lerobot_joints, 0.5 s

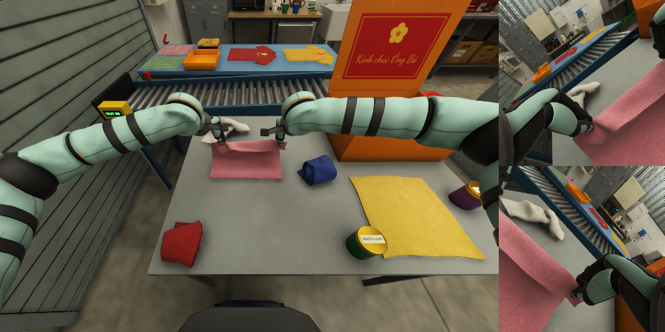R joints 104 52 -87 97 79 -77 101, 634 -99 98, 5 0 -100, 100 0 5, 0, tips 11 30 104, 18 42 105, 4 44 107. L joints 84 52 -60 99 74 -79 95, 633 92 104, 5 -22 -97, -100 0 -5, 0, tips 13 -31 105, 18 -41 105, 4 -42 106. Torso joints 150. Base. Head 0 36. Camera 213 0 475, 64 0 -77, 0 -100 0
{"right_j1.pos": 103.9, "right_j2.pos": 52.0, "right_j3.pos": -87.0, "right_j4.pos": 96.9, "right_j5.pos": 78.6, "right_j6.pos": -76.8, "right_j7.pos": 100.8, "right_grip.pos": 0, "right_thumb_x.pos": 10.8, "right_thumb_y.pos": 30.3, "right_thumb_z.pos": 104.4, "right_index_x.pos": 17.7, "right_index_y.pos": 42.2, "right_index_z.pos": 104.7, "right_middle_x.pos": 3.9, "right_middle_y.pos": 44.4, "right_middle_z.pos": 106.9, "left_j1.pos": 83.6, "left_j2.pos": 52.3, "left_j3.pos": -60.1, "left_j4.pos": 99.0, "left_j5.pos": 73.7, "left_j6.pos": -79.3, "left_j7.pos": 94.7, "left_grip.pos": 0, "left_thumb_x.pos": 13.0, "left_thumb_y.pos": -31.0, "left_thumb_z.pos": 105.2, "left_index_x.pos": 18.2, "left_index_y.pos": -41.1, "left_index_z.pos": 105.2, "left_middle_x.pos": 4.0, "left_middle_y.pos": -42.2, "left_middle_z.pos": 105.8, "t1.pos": 150.4, "forward.pos": 0.0, "left.pos": 0.0, "turn_left.pos": 0.0, "pan.pos": 0.1, "tilt.pos": 35.6}

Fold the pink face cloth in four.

{"right_j1.pos": 103.3, "right_j2.pos": 50.3, "right_j3.pos": -86.8, "right_j4.pos": 93.3, "right_j5.pos": 80.0, "right_j6.pos": -75.7, "right_j7.pos": 97.9, "right_grip.pos": 0, "right_thumb_x.pos": 19.0, "right_thumb_y.pos": 70.1, "right_thumb_z.pos": 79.2, "right_index_x.pos": 15.7, "right_index_y.pos": 18.2, "right_index_z.pos": 89.1, "right_middle_x.pos": 4.4, "right_middle_y.pos": 26.4, "right_middle_z.pos": 96.0, "left_j1.pos": 83.8, "left_j2.pos": 50.8, "left_j3.pos": -60.4, "left_j4.pos": 95.1, "left_j5.pos": 75.4, "left_j6.pos": -78.5, "left_j7.pos": 91.8, "left_grip.pos": 0, "left_thumb_x.pos": 19.4, "left_thumb_y.pos": -72.8, "left_thumb_z.pos": 78.8, "left_index_x.pos": 14.2, "left_index_y.pos": -13.5, "left_index_z.pos": 88.2, "left_middle_x.pos": 4.1, "left_middle_y.pos": -28.2, "left_middle_z.pos": 97.2, "t1.pos": 150.4, "forward.pos": -0.1, "left.pos": 0.0, "turn_left.pos": 0.0, "pan.pos": 0.1, "tilt.pos": 35.6}
